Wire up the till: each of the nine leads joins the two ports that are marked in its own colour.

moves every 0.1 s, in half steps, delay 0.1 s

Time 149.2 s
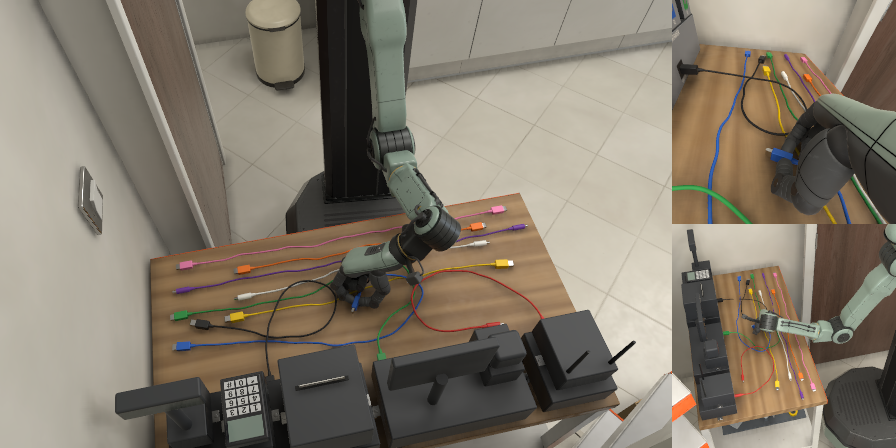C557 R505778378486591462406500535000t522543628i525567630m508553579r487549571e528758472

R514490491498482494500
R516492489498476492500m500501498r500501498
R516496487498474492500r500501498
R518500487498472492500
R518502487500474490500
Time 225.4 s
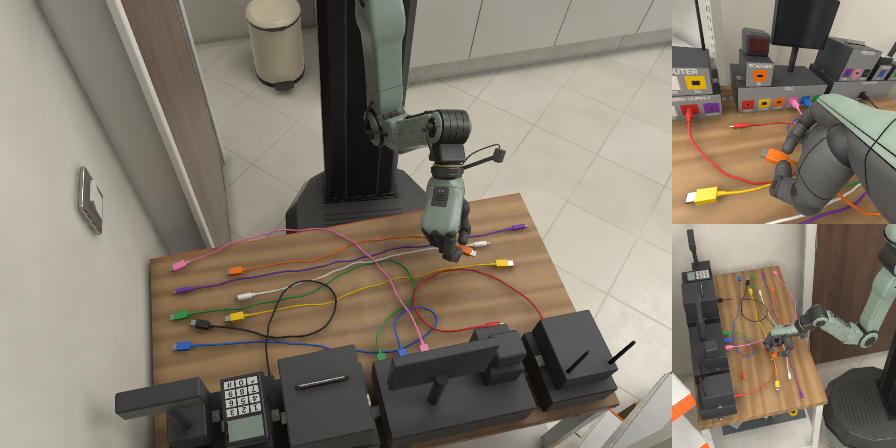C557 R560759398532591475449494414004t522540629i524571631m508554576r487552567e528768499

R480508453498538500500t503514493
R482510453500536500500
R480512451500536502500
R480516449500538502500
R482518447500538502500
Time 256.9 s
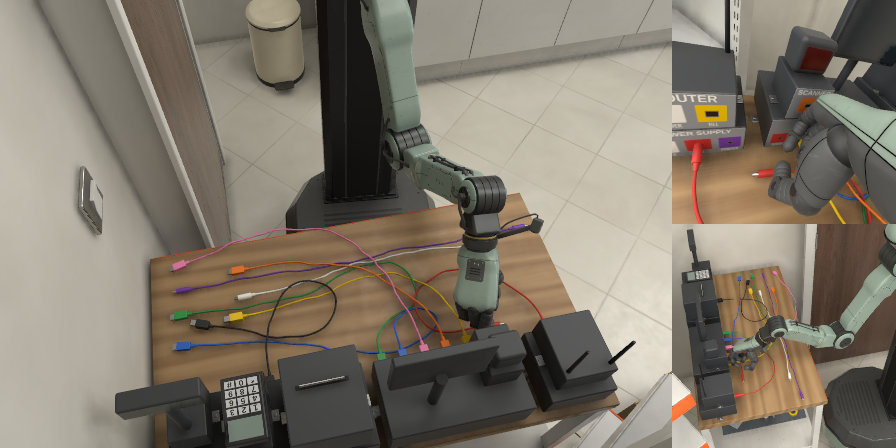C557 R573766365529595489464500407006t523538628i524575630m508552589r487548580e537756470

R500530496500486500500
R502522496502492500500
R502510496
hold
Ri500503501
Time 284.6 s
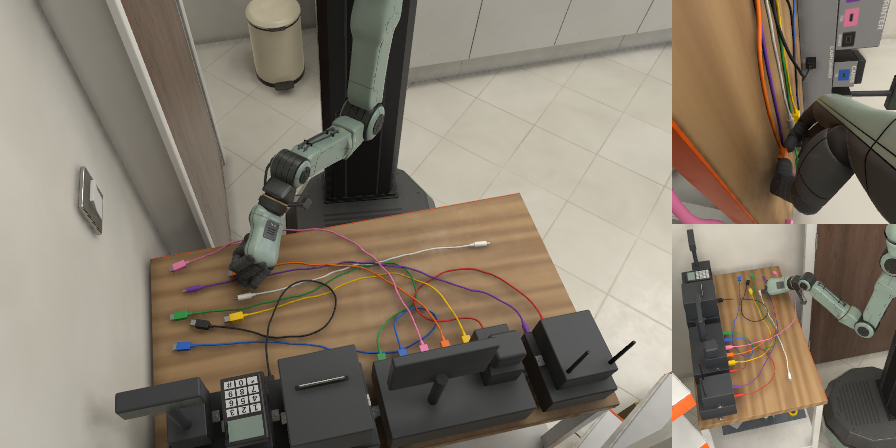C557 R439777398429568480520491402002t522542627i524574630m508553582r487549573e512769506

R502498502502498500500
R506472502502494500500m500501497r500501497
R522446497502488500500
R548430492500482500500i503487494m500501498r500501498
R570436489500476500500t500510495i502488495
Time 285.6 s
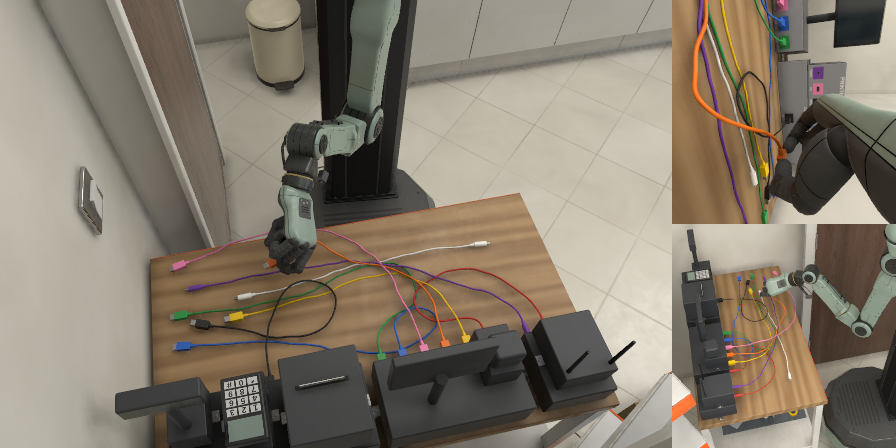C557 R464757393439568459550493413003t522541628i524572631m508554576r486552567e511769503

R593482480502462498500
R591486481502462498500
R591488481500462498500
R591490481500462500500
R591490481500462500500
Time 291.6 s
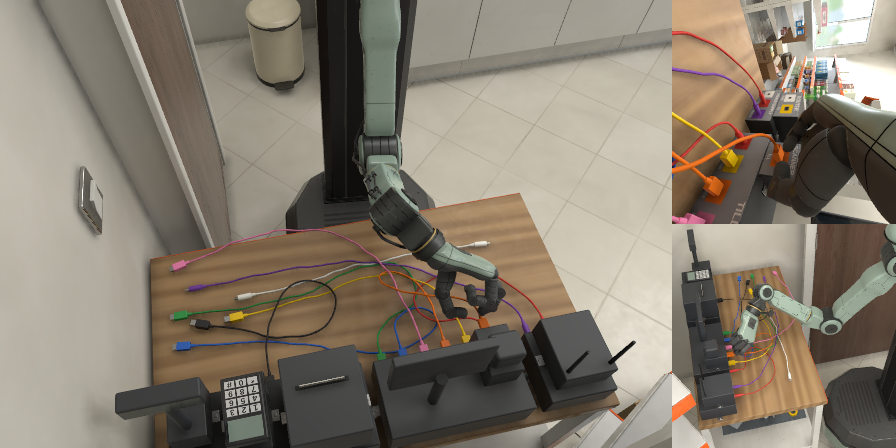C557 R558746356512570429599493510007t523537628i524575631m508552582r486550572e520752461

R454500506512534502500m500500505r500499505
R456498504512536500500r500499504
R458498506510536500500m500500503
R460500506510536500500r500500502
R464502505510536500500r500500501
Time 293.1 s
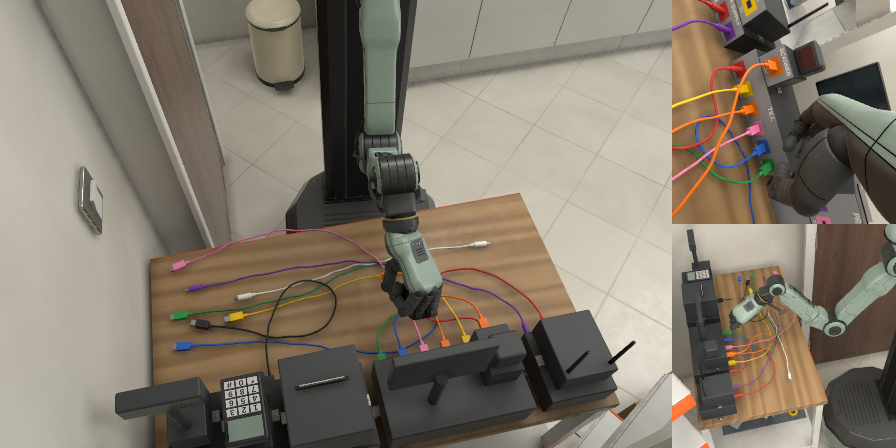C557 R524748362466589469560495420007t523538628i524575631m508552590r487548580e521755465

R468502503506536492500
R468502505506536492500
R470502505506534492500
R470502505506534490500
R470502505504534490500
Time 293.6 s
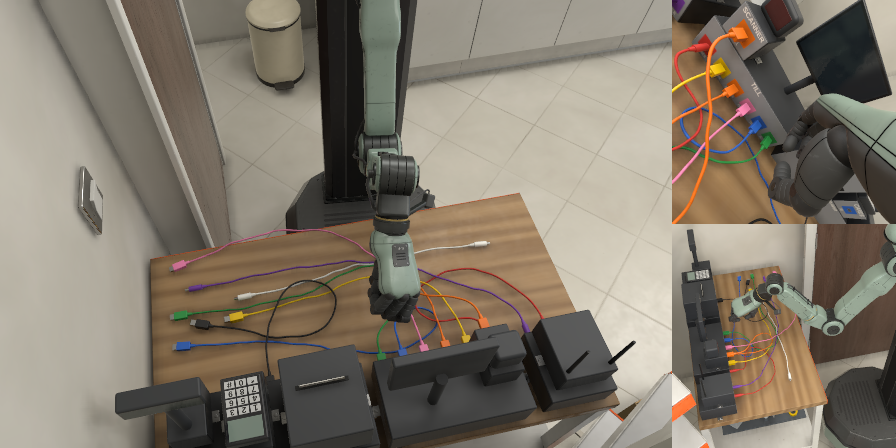C557 R516749364466593486530496405007t523538628i524575631m508552590r487548580e520754463

R470502503502534492500
R470502503502534490500
R470502505502536490500
R468504505502536490500
R470504505500534490500
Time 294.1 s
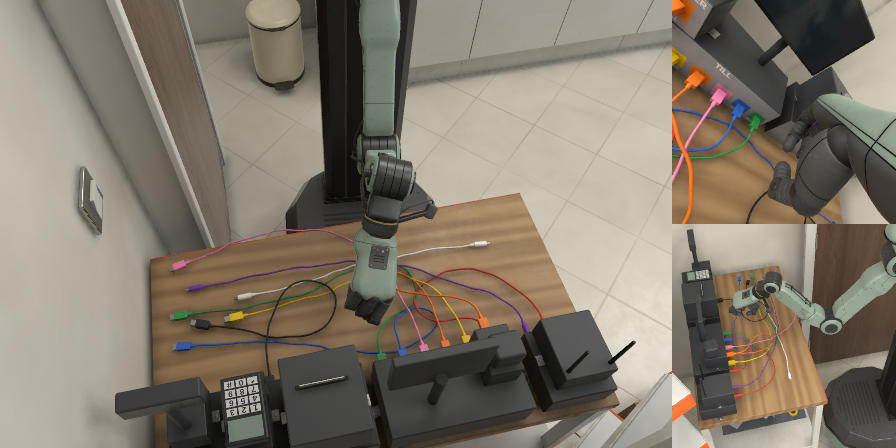C557 R508750366473596498496497400007t523538628i524575631m508552590r487548580e519752461

R470502505500534490500
R470502505500534490500
R470502505498534490500
R472502505498536490500
R470504507496536490500
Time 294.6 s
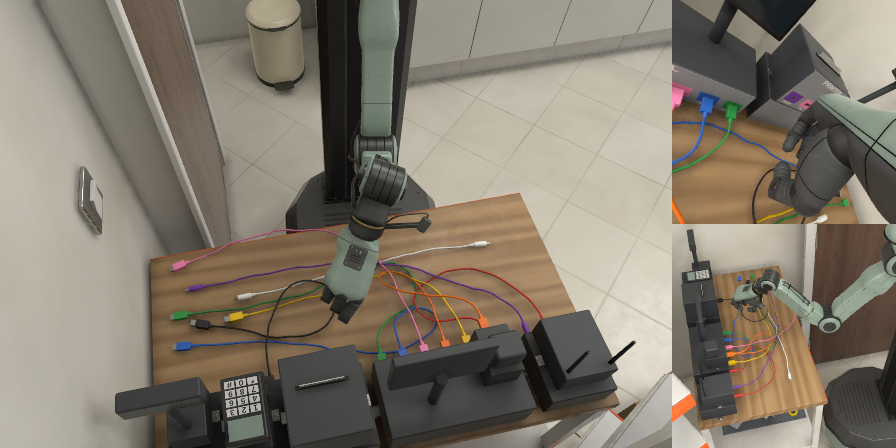C557 R500751368484599504463497407007t523538628i524575631m508552590r487548580e518751460

R470504507496534492500
R472504507496534492500
R472502505494534492500
R470504505494534492500
R470506507494536492500
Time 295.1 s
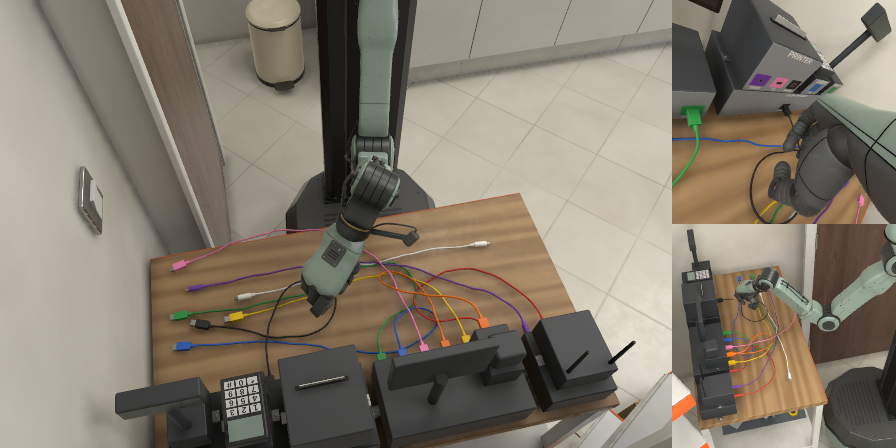C557 R492752369494600502434498425007t523538628i524575631m508552590r487548580e516751459

R470506507494536492500
R470504507492534492500
R470504507492534494500
R472506507492534494500
R470506507490534494500
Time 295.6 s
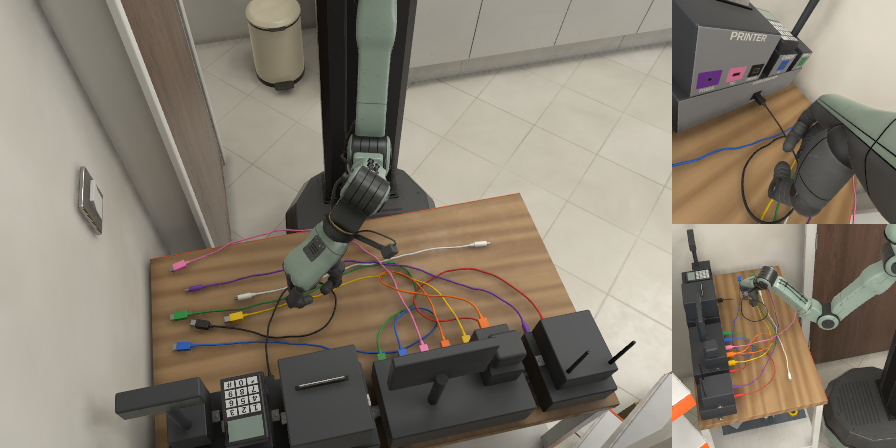C557 R484753371501600495413499451007t523538628i524575631m508552590r487548580e514751459

R470506507490534496500
R470506509490536496500
R470506509490536496500
R470508507490534498500
R470508507490534498500
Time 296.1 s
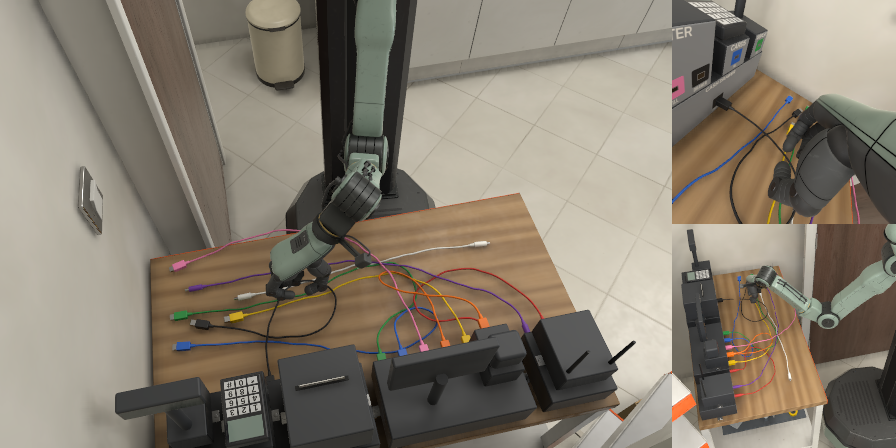C557 R476755373502599484401499483007t523538628i524575631m508552590r487548580e512751460

R468508509490534498500
R468508509490534500500
R468510509490536502500
R468510509490536502500
R468512511490534502500
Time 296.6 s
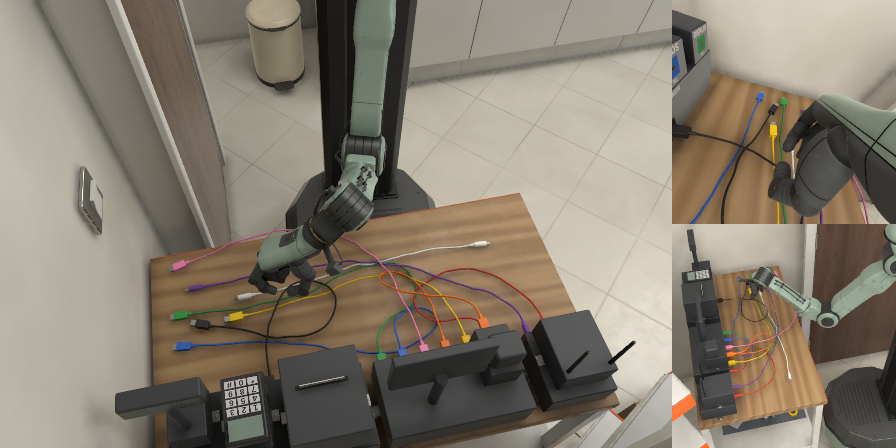C557 R467757375495597475401499517007t523538628i524575631m508552590r487548580e511751460

R466514511490534502500
R464516513490534502500
R464516513490536504500
R467520515490536506500
R469524515490534506500
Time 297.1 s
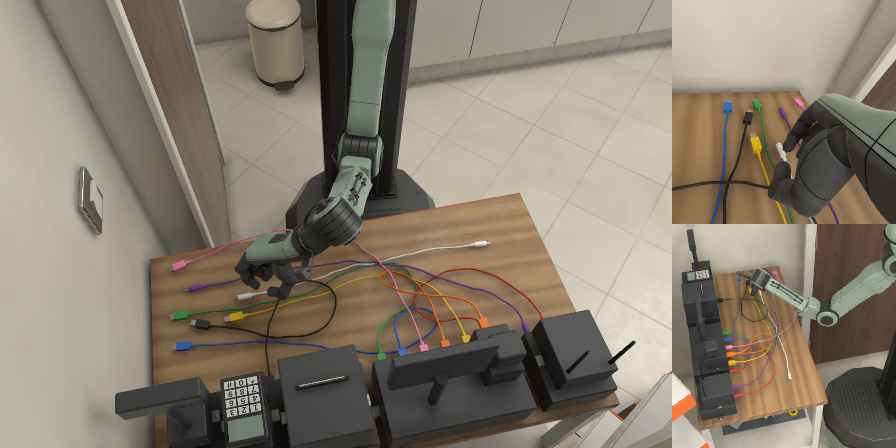C557 R457761378483593469413500548007t523538628i524575631m508552590r487548580e509750459

R473530515492532506500
R478532513494528506500
R486532511494520504500
R494530508496514502500
R498518504
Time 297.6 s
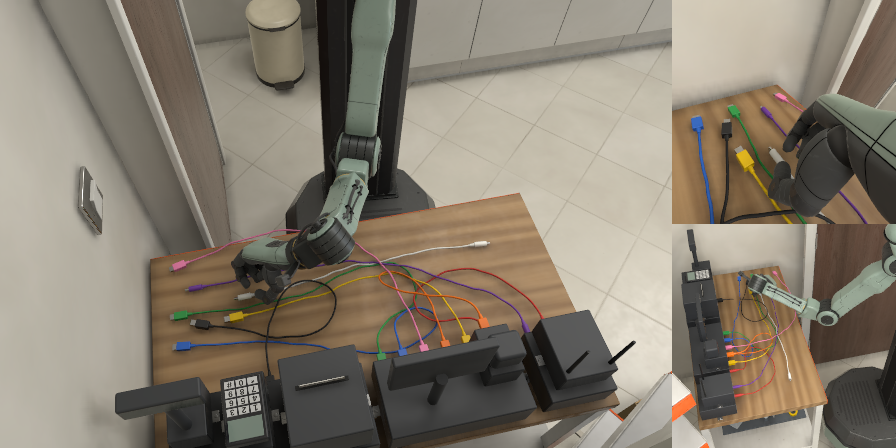C557 R450770382470590468427500569007t523538628i524575631m508552590r487548580e508751460

R500506500500502500500
hold
hold
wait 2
Re500490504
Re502480506
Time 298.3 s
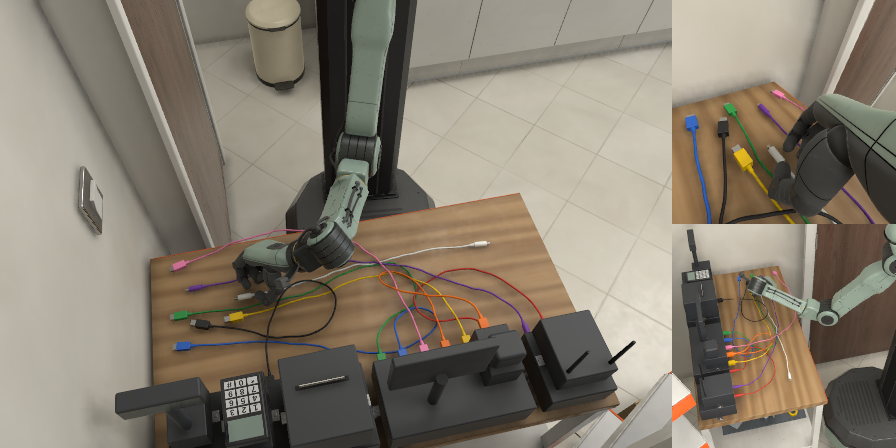C557 R450771382469590469429500570007t523538628i524575631m508552590r487548580e508751460

R500502500e502474508
Re502472510
Re502470510
Re502470508
Re502472508
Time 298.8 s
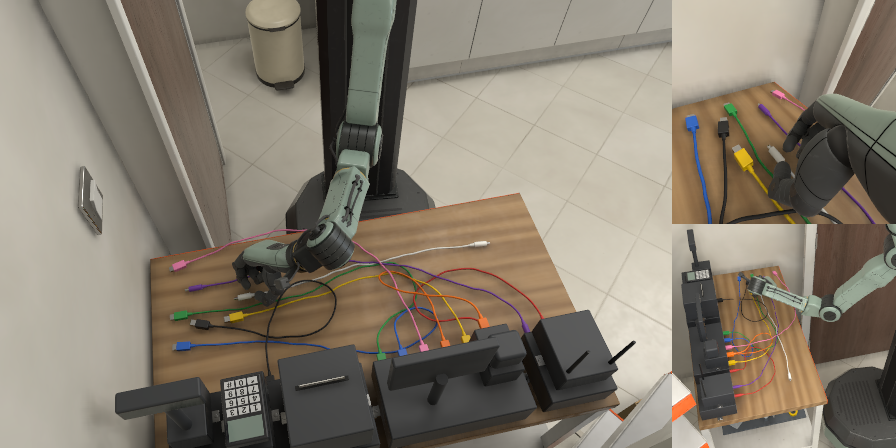C557 R450771382469590469429500570007t523538628i524575631m508552590r487548580e508744462

R500500502e502476506
R500498500e500484504
R500498500e500490502
hold
hold
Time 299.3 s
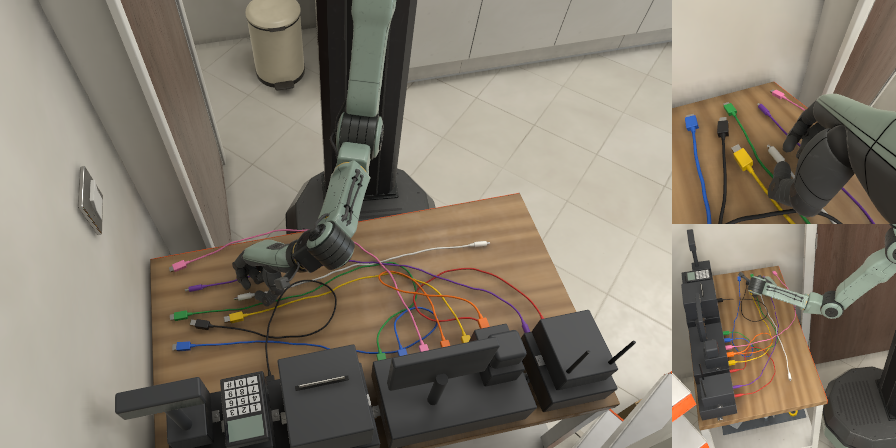C557 R450771382469590469429500570007t523538628i524575631m508552590r487548580e509738464

hold
hold
R494500500500510500500
R486504501500520500500
R486510501500526500500
R490514500500528500500
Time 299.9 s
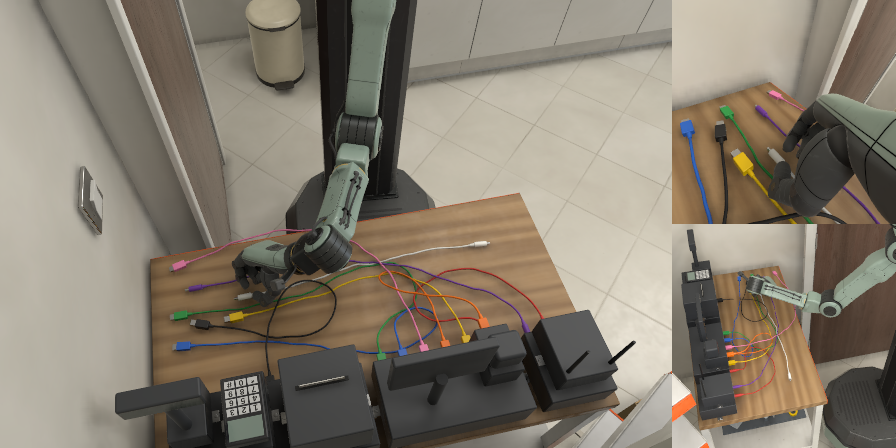C557 R449772382467590471434500575007t523538628i524575631m508552590r487548580e508736461

R494516500500528500500
R498518500500524500500
R500518500500514500500
R500518500
R500512500
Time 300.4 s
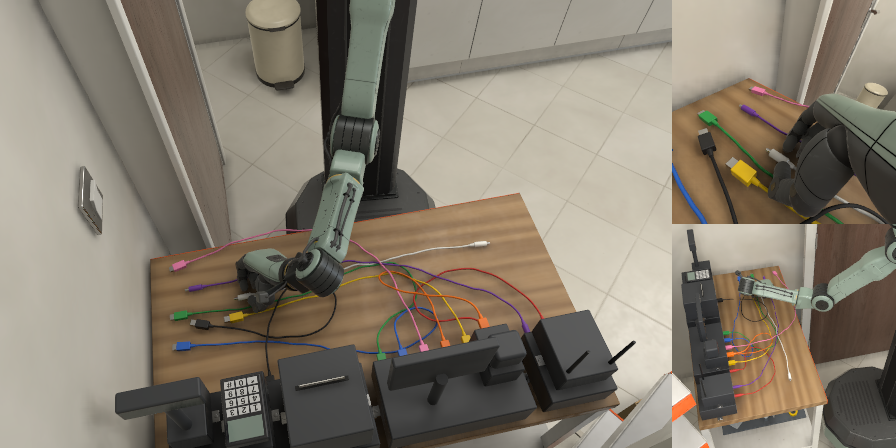C557 R447777383461590479453500588007t523538628i524575631m508552590r487548580e505730453

hold
hold
Rt499502501i500496500
Rt499504501i500495500
Ri500495500
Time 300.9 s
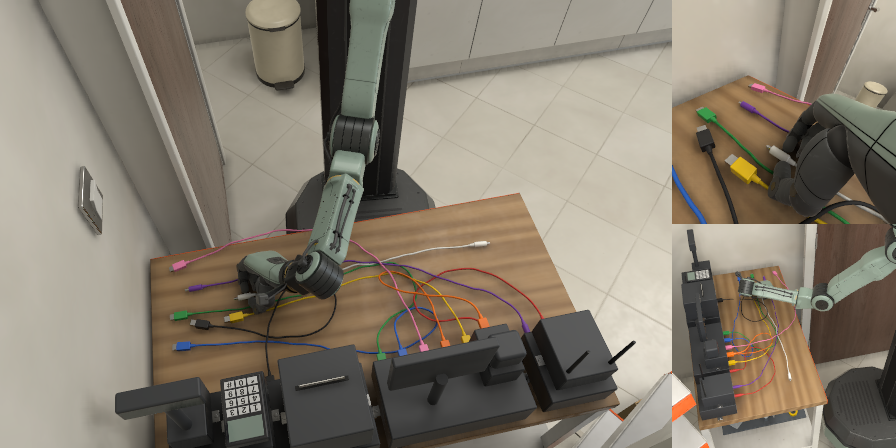C557 R447778383461590479453500588005t523538629i524573631m508552590r487548580e505730453

Rt500503500i501495500
Rt500503500i501495500
Rt500500499i500499500
Rt500503498i501496498m500500499r500500499
Rt500508496i501492495m500500496r500500496
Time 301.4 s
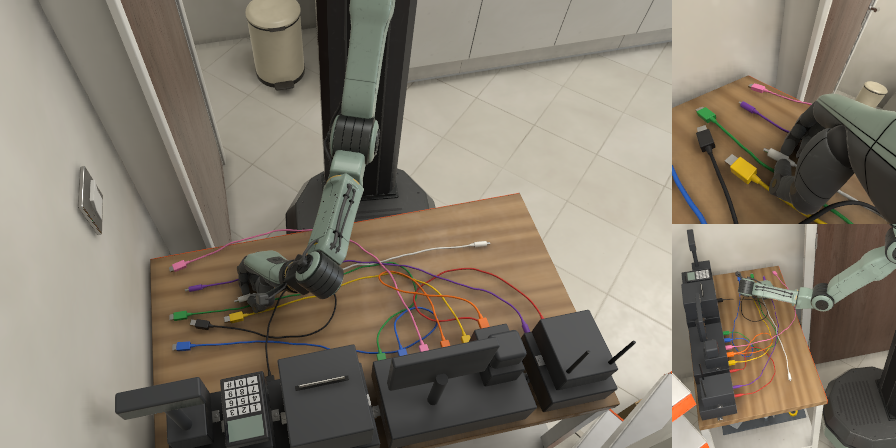C557 R447778383461590479453500588000t523541629i525568631m508552590r487548580e505730453

Rt501511495i502489494
Rt501510496m500500496r500500496
Rm500500496r500500497
Rm500500496r500500497
Rm500500496r500501497
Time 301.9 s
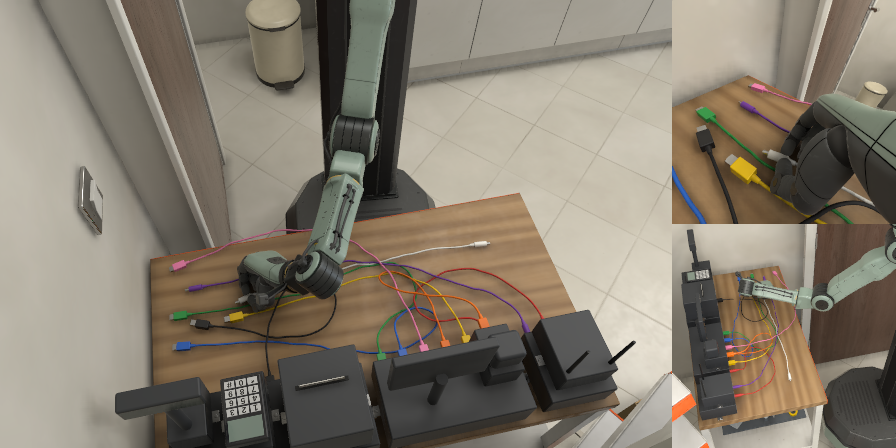C557 R447778383461590479453500588000t522543628i525567630m508553583r487548574e505730453

Rm500500496r500501497
hold
R500494500502496500500t501510496m500500497r500501497
R500480504502486500500
R504470508500476500500m500501498r500501498
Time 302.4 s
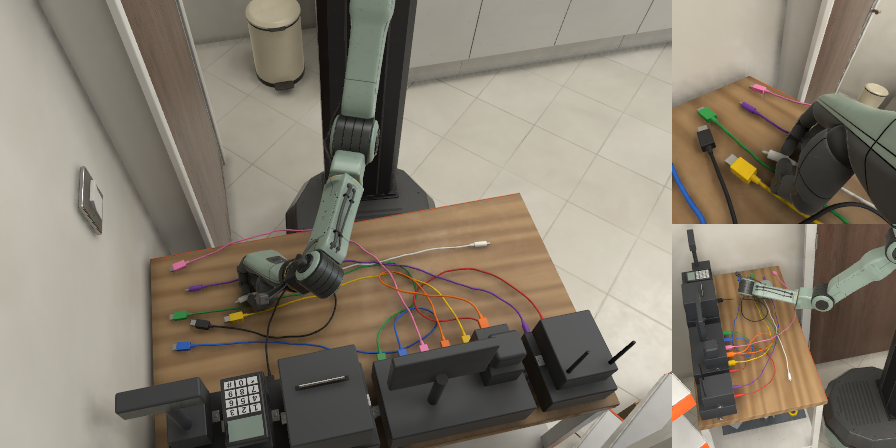C557 R447777383462590479450500587000t522543628i525567631m508553578r486550569e505730454

R512464512500470502500
R519464513500468502500m500501499r500501499
R525466515502466502500
R533470517502464502500
R539472519500464502500
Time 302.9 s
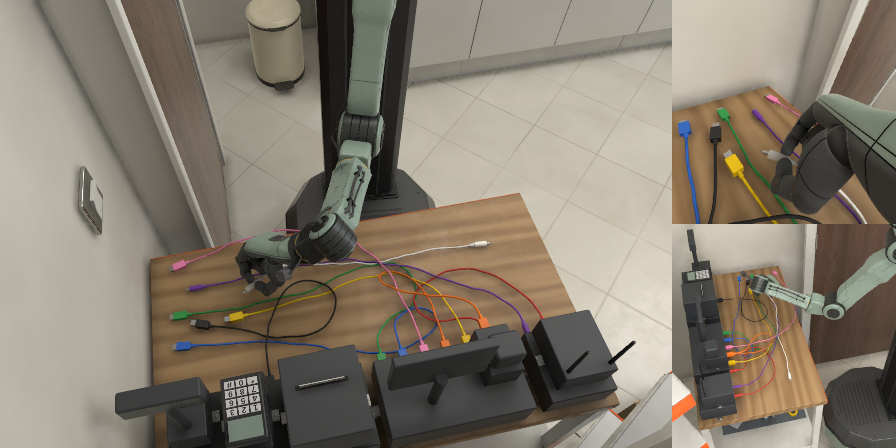C557 R452768386469590469427498568000t522543628i525567631m508554576r486551568e509739466

R545474518500464502500
R549476518500464500500
R555478518500466500500
R561478518500466502500
R567480519500464502500
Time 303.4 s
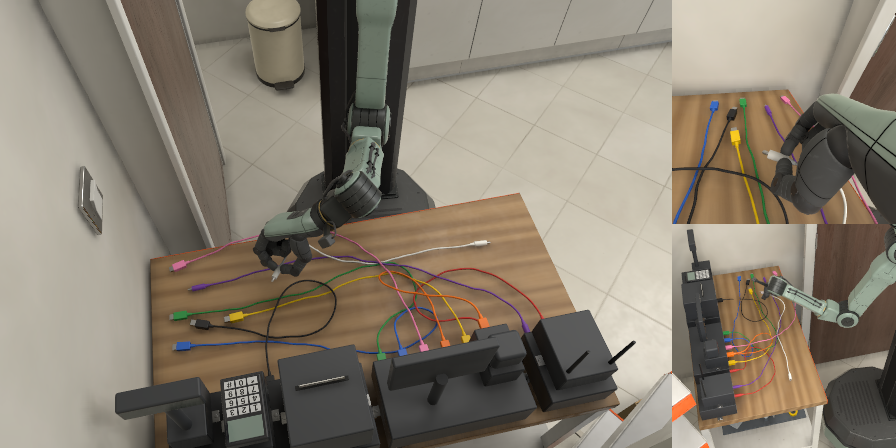C557 R466760390481590460408498540000t522543628i525567631m508554576r486551568e515747481

R575482519500464500500
R581482517500464500500
R587484517500466500500
R591486517500466500500
R595488514502468500500
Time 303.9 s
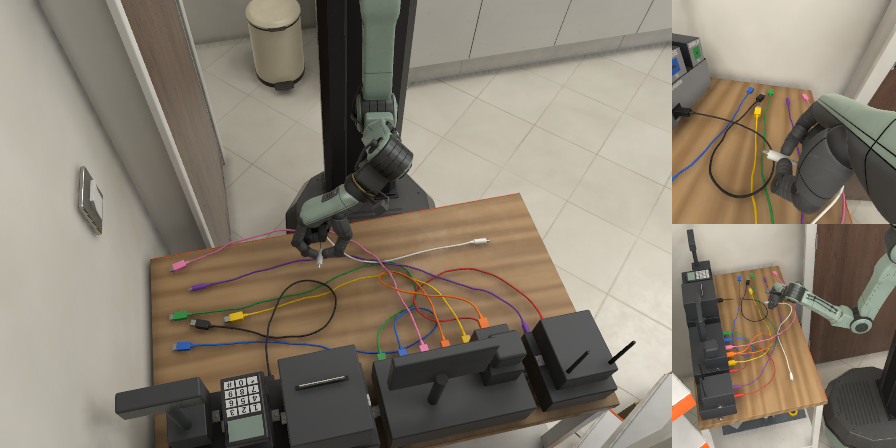C557 R489755395494590456400496507000t522543628i525567631m508554576r486551568e520752494

R597490512502470500500
R596494510500472500500
R596496508500474500500
R598496508500476500500
R598498506500478498500
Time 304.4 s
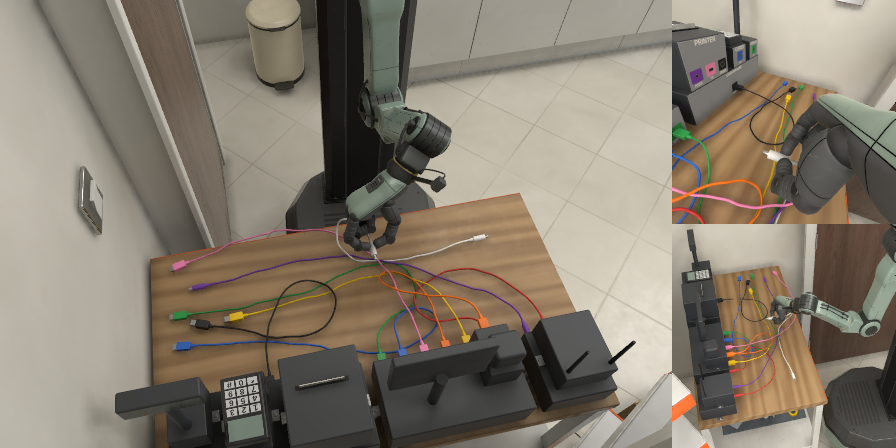C557 R516753398504590456402495480000t522543628i525567631m508554576r486551568e524753502

R600500502500480498500
R600500500500482500500
R600502498500484500500
R600506498500486498500
R600508496500488498500
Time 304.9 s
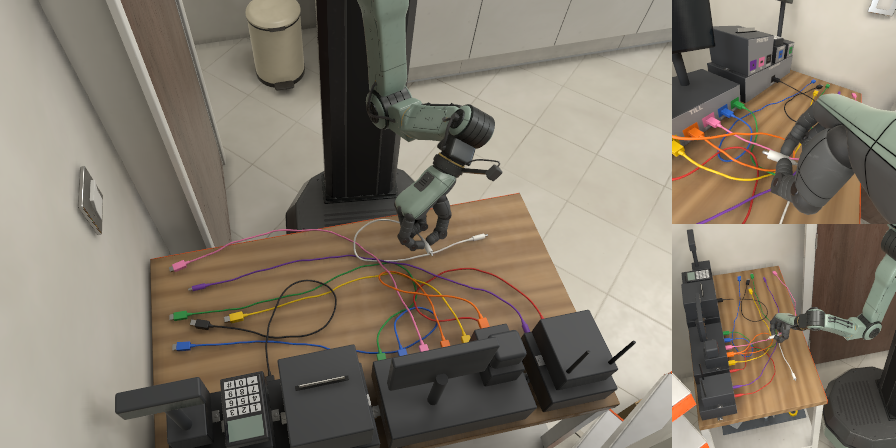C557 R544753399511590457407494463000t522543628i525567631m508554576r486551568e529753501

R600508494500490500500
R600510492500492500500
R600512488500494498500
R600514486500496498500
R597516482500498500500
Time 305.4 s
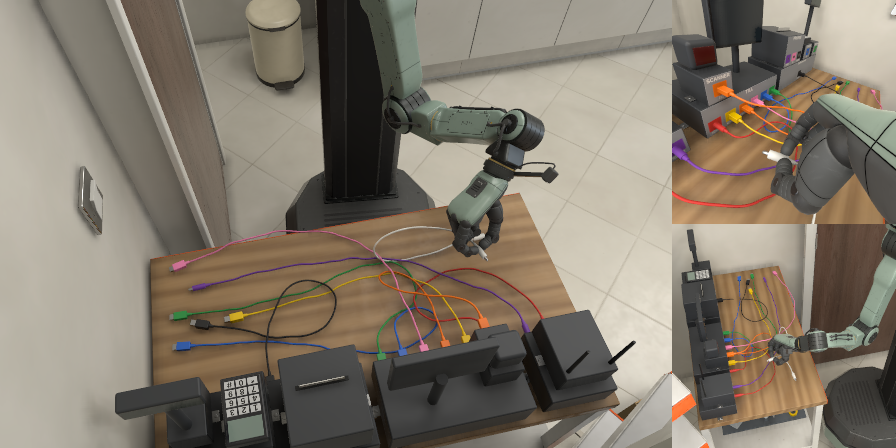C557 R572756396514590458410493457000t522543628i525567631m508554576r486551568e539750495

R597520478500502500500
R593524472500506500500
R587526469500508500500
R577526465500512500500
R559526464500514500500
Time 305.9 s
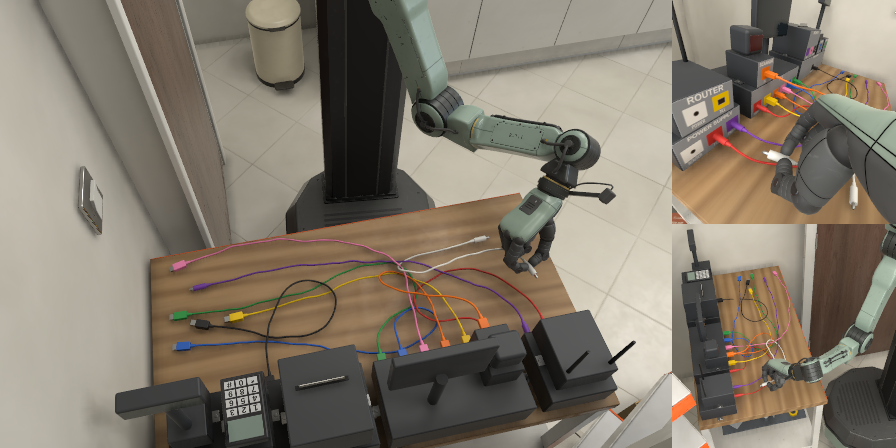C557 R597763389510590457408492462000t522543628i525567631m508554576r486551568e555742486

R547524462500512500500
R539524461500512500500
R528522459498512500500
R520520459498512500500
R516518457500512500500
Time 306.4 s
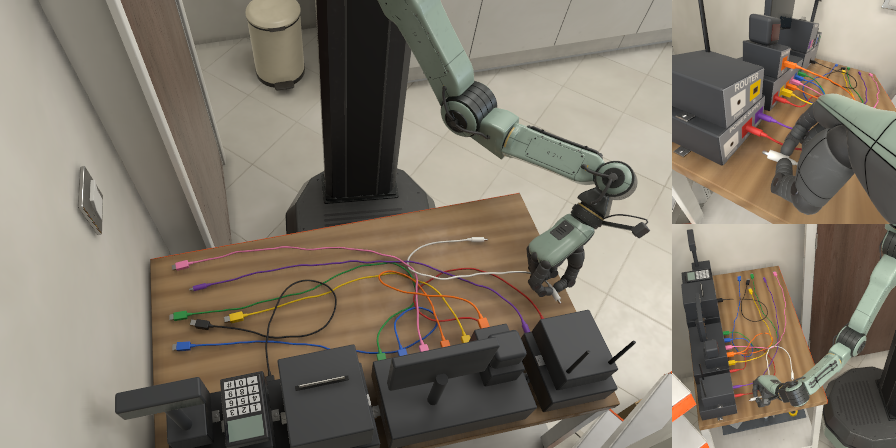C557 R608770378503589455404490474000t522543628i525567631m508554576r486551568e570729474

R512514455500508500500
R506510460500504502500
R503504478
hold
hold
